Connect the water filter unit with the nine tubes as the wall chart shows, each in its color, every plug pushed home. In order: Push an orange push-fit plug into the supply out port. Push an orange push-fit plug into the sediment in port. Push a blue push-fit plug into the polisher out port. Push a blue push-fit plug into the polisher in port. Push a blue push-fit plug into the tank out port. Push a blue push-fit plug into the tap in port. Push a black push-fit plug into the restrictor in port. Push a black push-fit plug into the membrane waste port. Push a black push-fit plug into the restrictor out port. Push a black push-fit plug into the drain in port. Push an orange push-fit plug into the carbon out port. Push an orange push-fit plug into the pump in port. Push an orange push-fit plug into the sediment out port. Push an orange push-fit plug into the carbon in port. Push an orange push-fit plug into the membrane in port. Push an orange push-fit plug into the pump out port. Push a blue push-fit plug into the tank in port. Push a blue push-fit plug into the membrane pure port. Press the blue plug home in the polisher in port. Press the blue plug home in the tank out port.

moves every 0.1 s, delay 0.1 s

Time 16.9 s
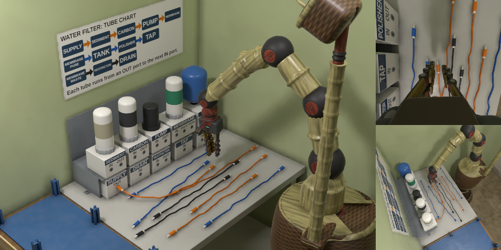C530 R529833774511599514581499441020e581693715

R498507496500499501500
R494516491501498501500
R492524488501498500500
R491526488500498500500
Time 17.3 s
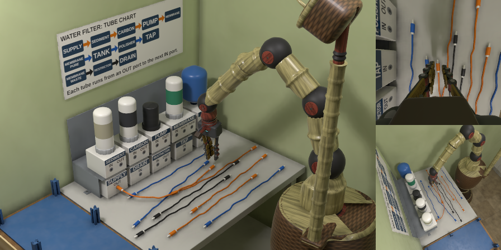C530 R527838772510598515582500442020e579694715

R494524492
R498519497
R501513499
R502509500
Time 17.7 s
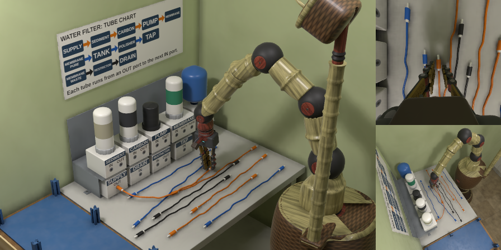C530 R524848769510598514582500443020e573700717

R502504500
hold
hold
R501502500500500500480
